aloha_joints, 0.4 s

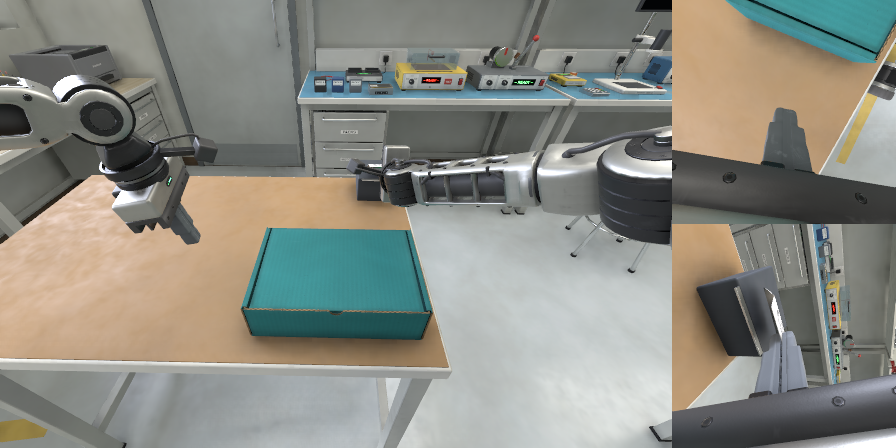R joints 91 17 -120 66 16 -44 17, 730 -122 143, 94 -2 -35, 35 -1 94, 0. L joints 117 53 -120 105 103 -68 -37, 465 233 165, 13 -12 -98, -99 -11 -12, 0. Torso joints 391. Base. Head 0 40. Camera 125 0 474, 77 0 -64, 0 -100 0
[2.040, 0.920, -2.096, 1.824, 1.795, -1.192, -0.654, 0.00, 1.583, 0.291, -2.086, 1.152, 0.277, -0.762, 0.305, 0.00, 0.391, 0.000, 0.000, 0.000, -0.001, 0.699]

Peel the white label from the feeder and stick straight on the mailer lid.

[2.040, 0.918, -2.096, 1.823, 1.795, -1.192, -0.653, 0.00, 1.599, 0.312, -2.081, 1.215, 0.275, -0.801, 0.307, 0.01, 0.391, 0.000, 0.000, 0.000, -0.004, 0.699]
